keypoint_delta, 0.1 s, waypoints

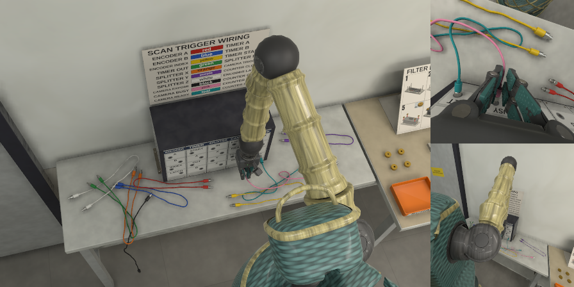R 167 1666 817, -1 100 -1, -98 -1 -22, 11. Base. Camera 1729, 3 87 49, 100 -3 0

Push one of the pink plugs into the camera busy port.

R498500507489500499510501504 B500500500
